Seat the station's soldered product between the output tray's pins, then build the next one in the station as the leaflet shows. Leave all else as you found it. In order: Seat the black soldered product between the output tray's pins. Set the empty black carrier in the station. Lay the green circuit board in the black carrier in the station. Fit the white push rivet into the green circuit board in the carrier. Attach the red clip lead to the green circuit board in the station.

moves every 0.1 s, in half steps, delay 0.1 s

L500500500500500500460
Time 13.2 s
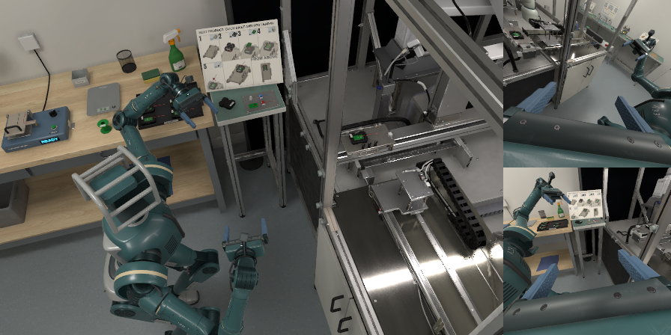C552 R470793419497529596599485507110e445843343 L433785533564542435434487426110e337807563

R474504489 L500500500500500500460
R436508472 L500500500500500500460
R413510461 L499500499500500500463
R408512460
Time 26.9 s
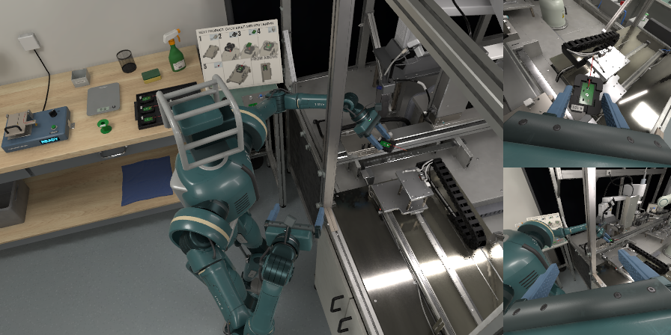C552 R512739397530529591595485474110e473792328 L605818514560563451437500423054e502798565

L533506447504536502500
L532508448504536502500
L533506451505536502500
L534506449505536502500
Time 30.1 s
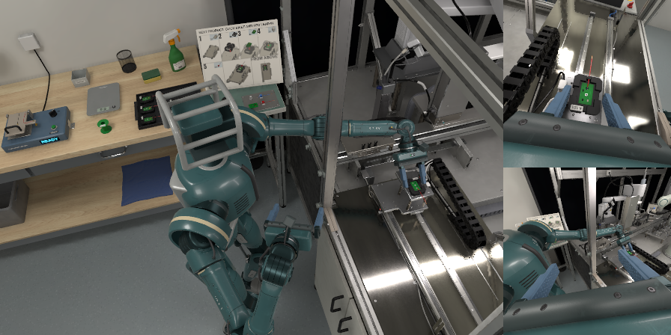C552 R512739397530528591595485474110e473792328 L625829472514570430402501482058e542790516

hold
L501480503
L500458511
L492452542500498500500
L483466573500496500500
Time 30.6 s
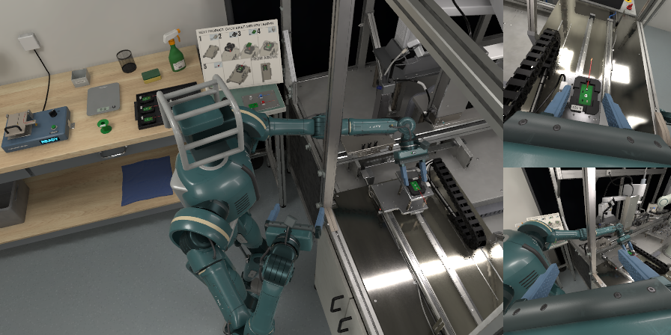C552 R512739397530528591595485474110e473792328 L625825473514570430402500481059e542789518

L477480582498486499500e462532575
L473490565496478498500
L482494536498484499500
L494496508
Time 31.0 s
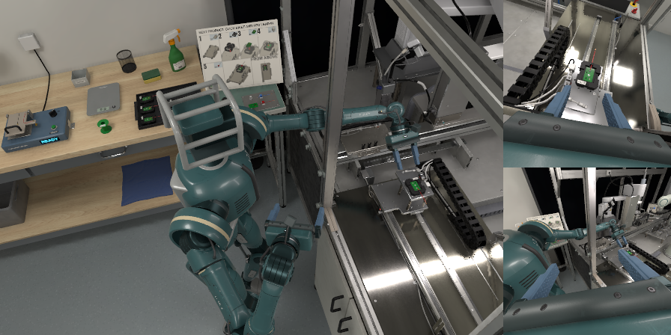C552 R512739397530528591595485474110e473792328 L620820488521570431404501471059e535795534

hold
hold
hold
Le499512487
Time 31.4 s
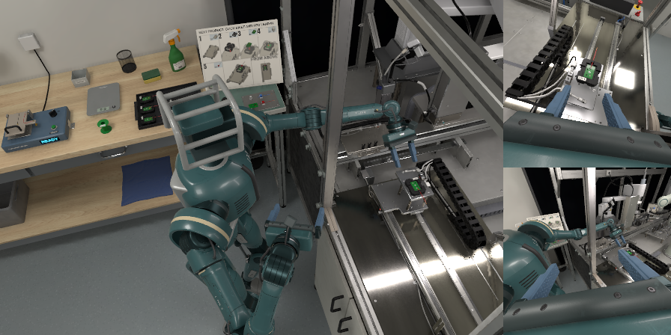C552 R512739397530528591595485474110e473792328 L619820489523569432405501469059e533795536

Le501518478
L500502500e500520476
Le501520474
Le502518470
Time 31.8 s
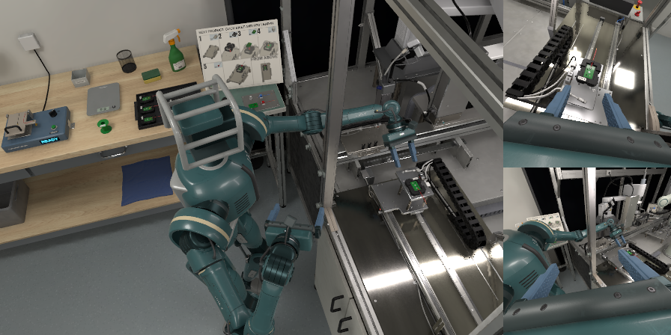C552 R512739397530528591595485474110e473792328 L619819489523569432405501469059e534798532

L500500500500500500500e502516470
Le502510481
L500502500
hold
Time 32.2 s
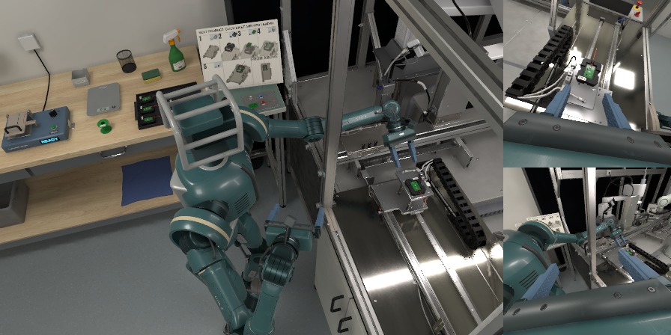C552 R512739397530528591595485474110e473792328 L619820490523569431405501469059e534802526

hold
L488498523498484499500
L473496547495468498500
L467494555495464498500
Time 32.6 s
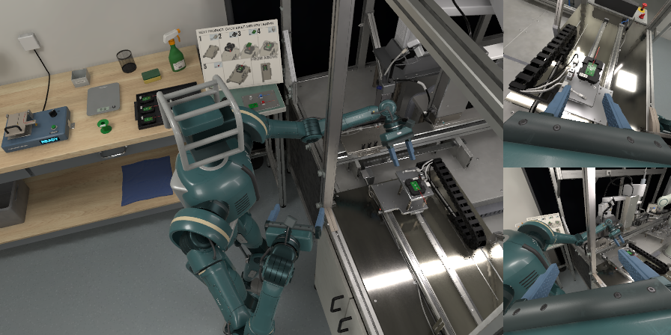C552 R512739397530528591595485474110e473792328 L617820493529568433408501461059e532804528

L467494555495464498500
L467496553495464496500e437542533
L467496553495464496500e438538527
L467496555495464498500e439534523
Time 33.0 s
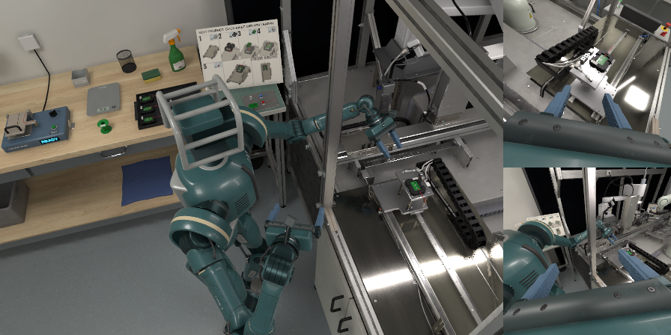C552 R512739397529528591595485474110e473792328 L610818505549565442423501437059e518815538

L465498554496464498529
L461498557498466499500
L454496563498468499500
L444498571499470502500e437520518
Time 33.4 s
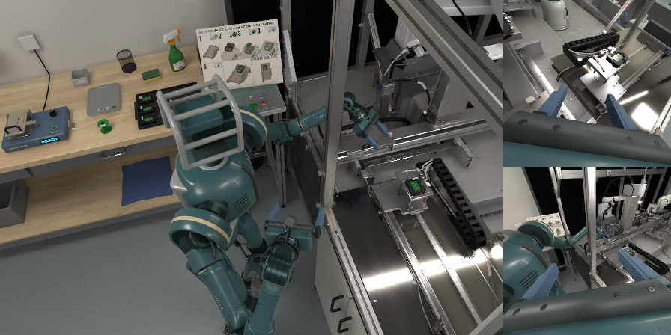C552 R512739397530528591595485474110e473792328 L602817518564562455443500418075e504822544

L435498576500472504500e436518515
L428498578502472505500e436514515
L426500579504474506500e438510512
L426502579503474508500e440510506
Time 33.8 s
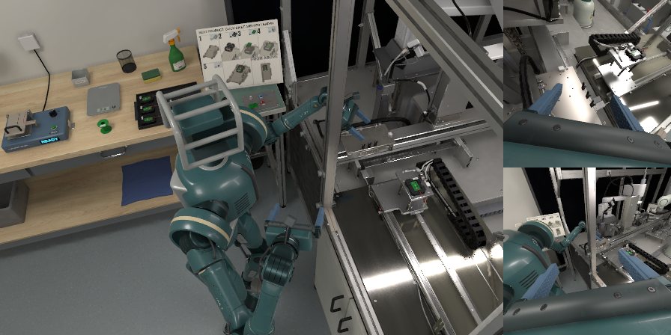C552 R512739397530528591595485474110e473792328 L587816535571564471463500407088e489826547

L424502578501474507500
L421504579501474507500
L420504576501472507500
L416504574501472507500
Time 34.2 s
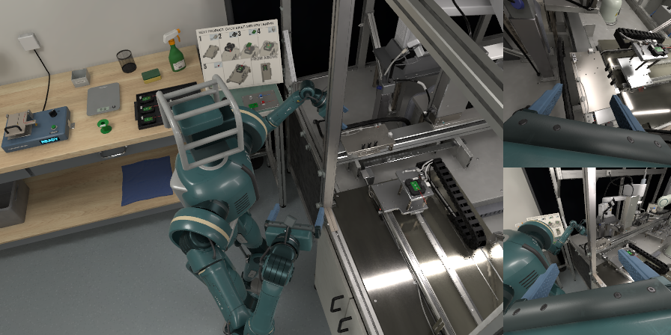C552 R512739397530528591595485474110e473792328 L570816553573568487482500402088e476828548

L415506572500474509500e449508486
L414506569500474509500e453508483
L413506567499474506500e452506485
L407508566499472506500e450506484
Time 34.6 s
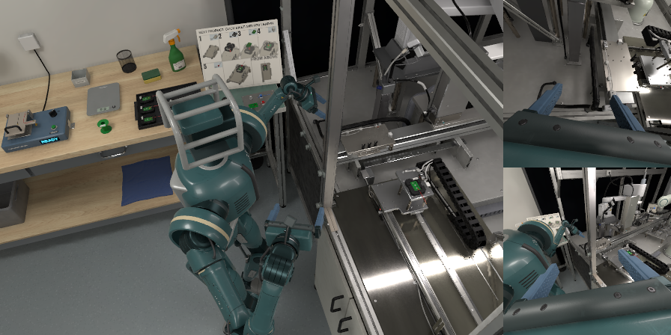C552 R512739397530528591595485474110e473792328 L551817569570571502503500400088e464829546

L406508563499472508500e454504481
L409508558499474508500e458502481
L405510556499474506500
L402510553498474505500
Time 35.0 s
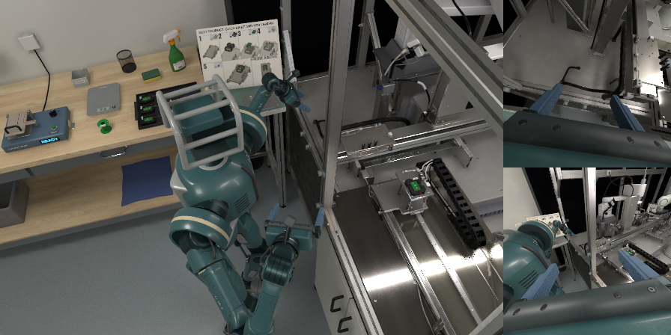C552 R512739397530528591595485474110e473792328 L530818583565574516524500403088e453830542

L401510550497474507500
L400510547497472507500e436484482
L399510545498472505500e433480479
L396510541498474505500e450488475
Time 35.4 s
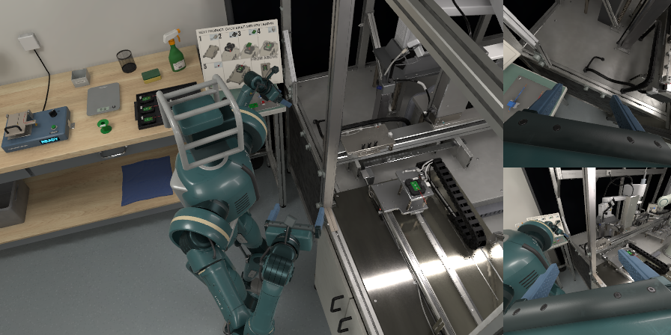C552 R512739397530528591595485474110e473792328 L508820594557578528544500410088e441828538

L398510538498474505500
L396512537496474505500
L395512534496474505500
L394512532498474505500e472492479
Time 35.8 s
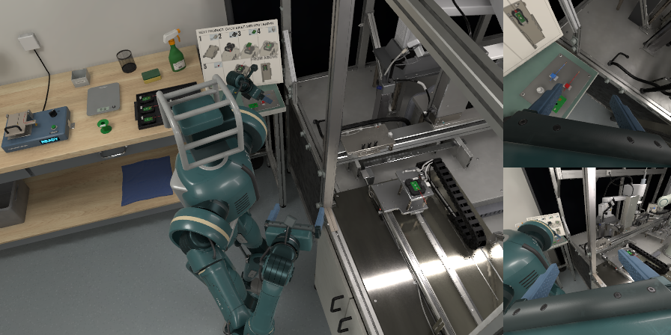C552 R512739397530528591595485474110e473792328 L484822603548580536561499421088e431826532

L394512532498474505500e476492480
L394514532496474505500e475488482
L393514529496476505500e474486484
L394514527496476505500e475486487
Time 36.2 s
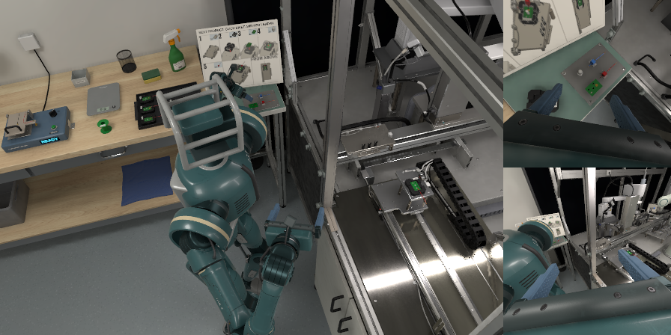C552 R512739397530528591595485474110e473792328 L461825610537583542575499434088e425823528

L397516524497476503500e478486490
L419524519497480503500e486494487
L449532512498486504500
L475522506
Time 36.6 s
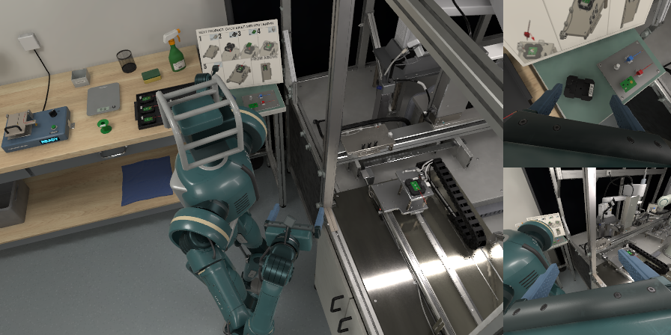C552 R512739397530528591595485474110e473792328 L441830614529585545585500447088e421821525

L493510501500498500500
hold
hold
L511524516
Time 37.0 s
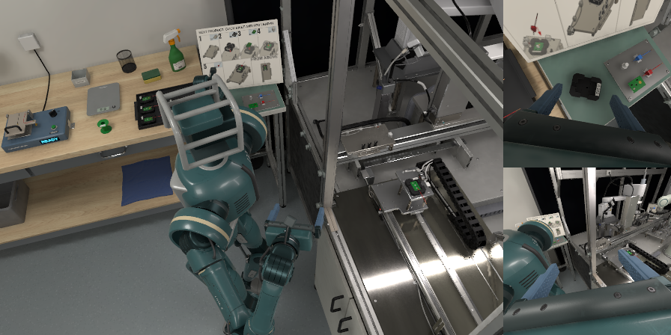C552 R512739397530528591595485474110e473792328 L439832615527585545586500449088e420821524

L517546530
L515548526
L508538512
L501526503
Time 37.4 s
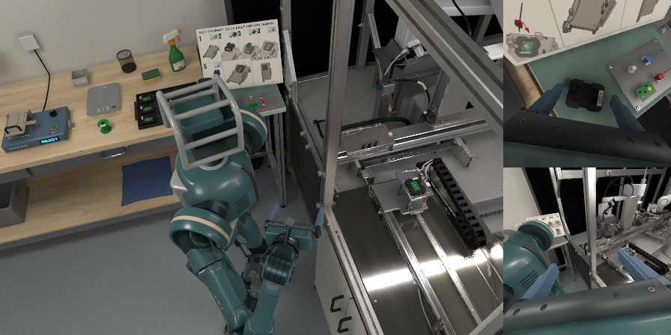C552 R512739397530529591595485474110e473792328 L442840619527585545586500448088e423823526

L500516500e511510496
L500506500
hold
hold
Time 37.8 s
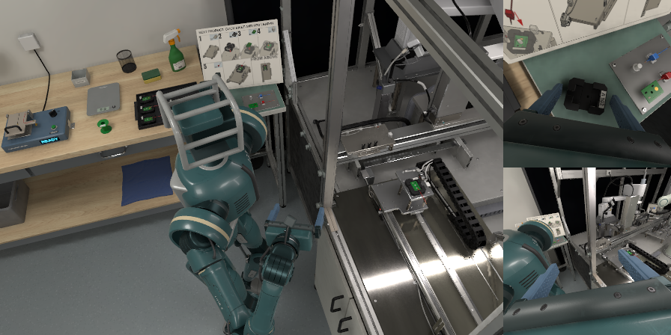C552 R512739397530528591595485474110e473792328 L442843620527585545586500448088e425824525

L500500500500500500474
hold
hold
hold
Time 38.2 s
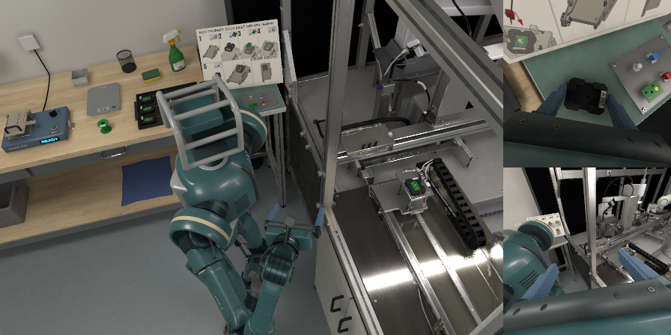C552 R512739397530528591595485474110e473792328 L442843620527585545586500448070e425824525

hold
hold
hold
L500500500500500500490
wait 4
L500476500
L505454498500502500500
L534452493503512497500
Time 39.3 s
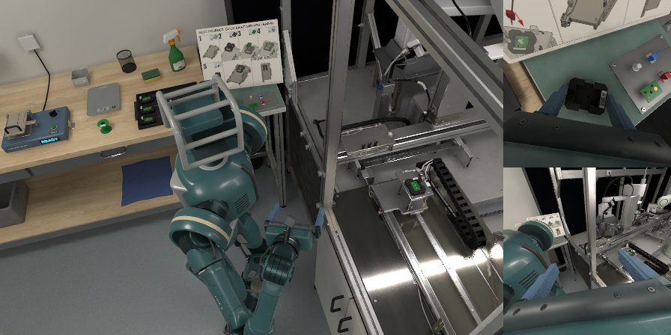C552 R512739397530528591595485474110e473792328 L442842620527585545586500448069e424824525

L564462489507524494500e509502510
L584468487508532492500e517508512
L594474485508534492500e518508514
L595476483508534492500e518508514
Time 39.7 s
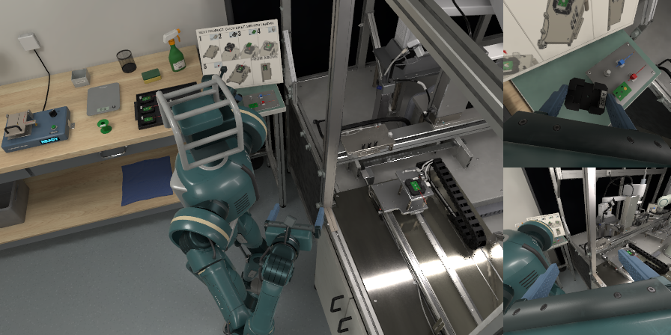C552 R512739397530528591595485474110e473792328 L454832617537582544576500436069e425823528

L594476481508536492500e520506518
L594478481506536492500e522506521
L595480479507536490500e523504523
L594480476506536492500e524504524
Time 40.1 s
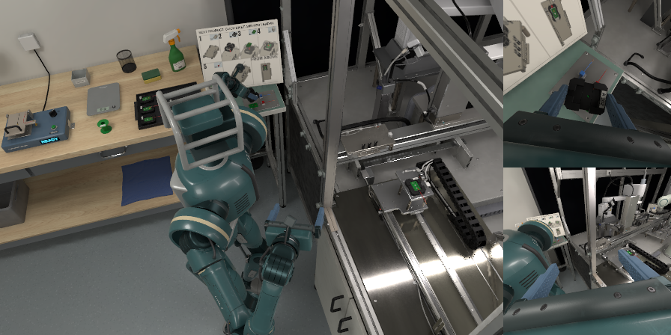C552 R512739397530528591595485474110e473792328 L475828613552577536557500418069e429825532

L592480475503534493500e527502527
L593482473503536493500e530500531
L589486472501536492500e530500531
L588486469501536492500e532498532
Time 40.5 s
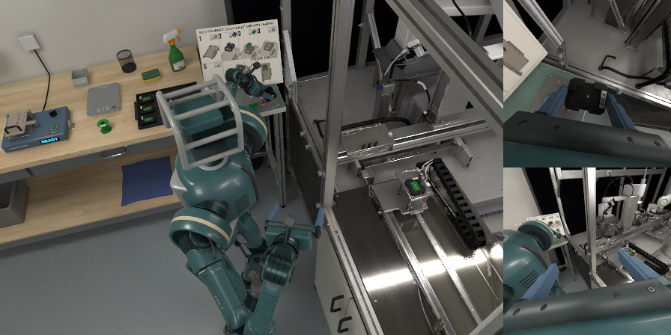C552 R512739397530528591595485474110e473792328 L496823608565573522532500405069e435825538

L587486467502536495500e534496533
L585488466502536496500e537492534
L584490463500536496500e539492535
L583490460499536497500e539490535
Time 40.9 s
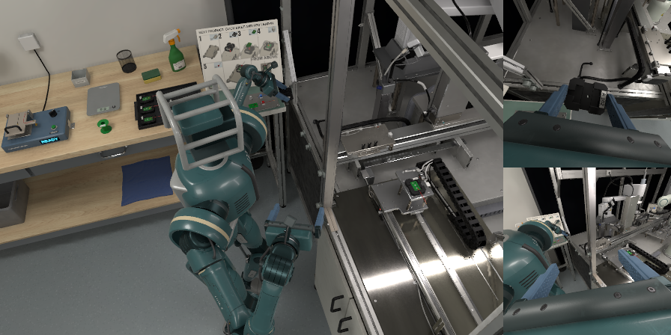C552 R512739397530528591595485474110e473792328 L516821600572570503504500400069e443824546

L581492460500536500500e541486536
L580492457500536500500e545484536
L577494455500536500500
L576496453502536501500
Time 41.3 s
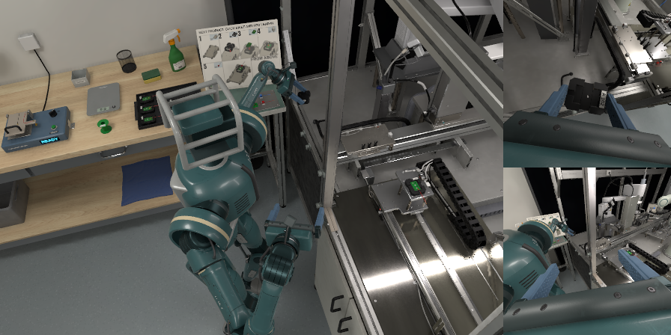C552 R512739397530528591595485474110e473792328 L534819591570569483476500403069e453821554

L574498452503536503500
L574498452503536503500
L570500450503536503500
L568502449503534503500
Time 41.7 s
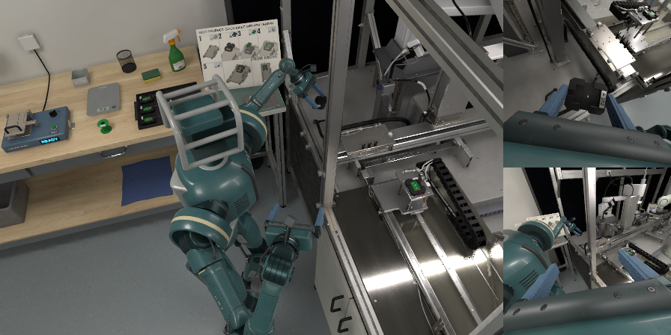C552 R512739397530528591595485474110e473792328 L551819580561571465450500413069e464815561

L569502448504534506500e564468524
L567504447506534505500
L566504446506536505500
L564506445506536505500
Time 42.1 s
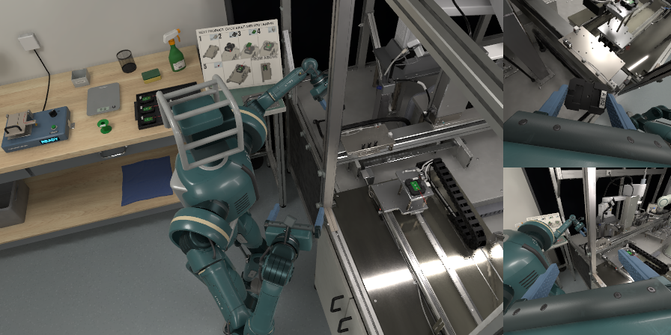C552 R512739397530528591595485474110e473792328 L566820569547575453429500430069e477808567

L563506447509534504500
L560508450507532503500e570450505
L556510453507530503500e573460493
L553510456507528503500e574474481
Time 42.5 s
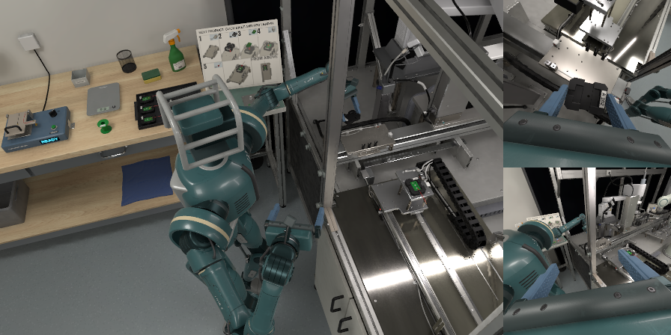C552 R512739397530528591595485474110e473792328 L580821557529579447412500452069e493796570

L549510458508526501500e575488470
L547514459508526501500
L540524463508522501500
L533526471506516501500
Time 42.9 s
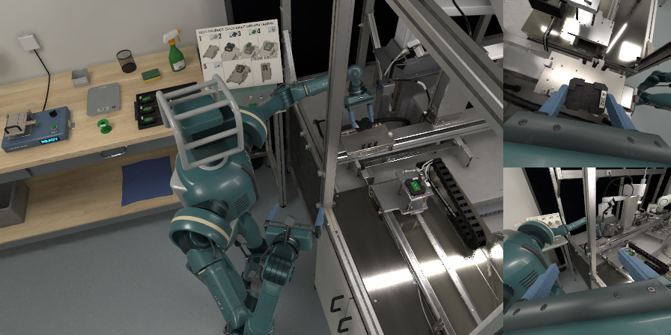C552 R512739397530529591595485474110e473792328 L590824547516583447404500472069e509792564

L516516483504510502500
hold
hold
hold
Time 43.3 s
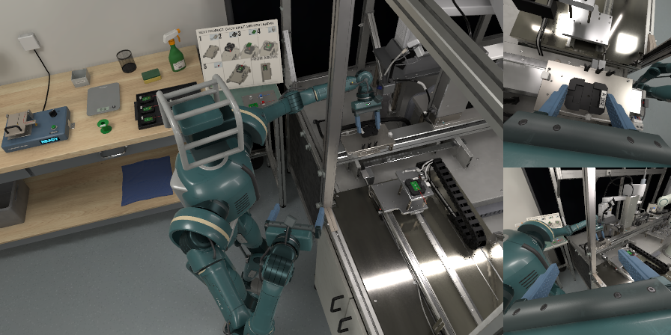C552 R512739397530528591595485474110e473792328 L595828543510585448402499480069e516793558

L521506503
L539512506498500499500
L546514505
L541514505
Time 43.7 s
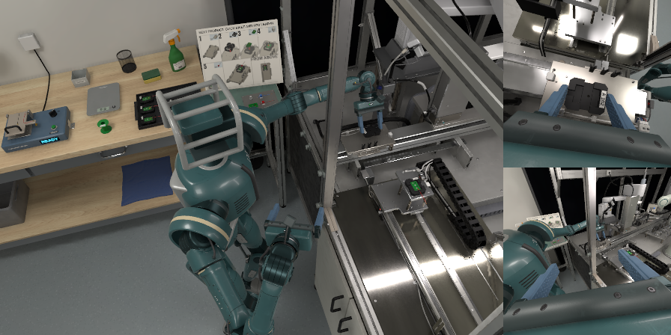C552 R512739397530528591595485474110e473792328 L599829544510585448402499480069e521792555

L525512502
L511512500
L504512502
L502512501
